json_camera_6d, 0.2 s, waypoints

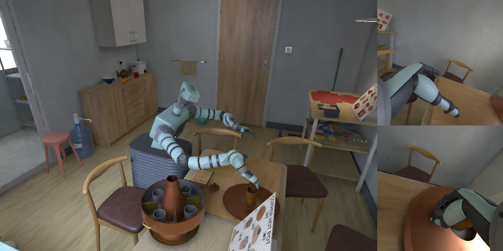R 363 339 1287, 26 79 56, 59 33 -74, 16, tips 13 25 104, 18 54 105, 3 54 105. L 411 85 1601, 8 76 -65, -100 5 -7, 81, tips 13 10 103, 18 -89 104, 3 -90 105. Base. Camera 1658, -1 -91 -42
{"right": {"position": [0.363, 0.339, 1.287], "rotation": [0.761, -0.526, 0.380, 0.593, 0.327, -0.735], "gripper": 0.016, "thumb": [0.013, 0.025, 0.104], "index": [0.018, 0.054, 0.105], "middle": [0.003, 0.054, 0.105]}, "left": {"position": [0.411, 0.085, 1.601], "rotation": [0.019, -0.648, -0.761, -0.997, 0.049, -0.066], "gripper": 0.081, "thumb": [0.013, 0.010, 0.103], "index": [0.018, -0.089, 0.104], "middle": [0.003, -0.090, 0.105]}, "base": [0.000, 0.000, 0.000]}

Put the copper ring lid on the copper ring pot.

{"right": {"position": [0.366, 0.332, 1.301], "rotation": [0.769, -0.522, 0.370, 0.583, 0.332, -0.742], "gripper": 0.001, "thumb": [0.015, 0.041, 0.099], "index": [0.017, 0.044, 0.102], "middle": [0.003, 0.049, 0.103]}, "left": {"position": [0.411, 0.085, 1.601], "rotation": [0.019, -0.648, -0.761, -0.997, 0.049, -0.066], "gripper": 0.081, "thumb": [0.013, 0.010, 0.103], "index": [0.018, -0.089, 0.104], "middle": [0.003, -0.090, 0.105]}, "base": [0.000, 0.000, 0.000]}
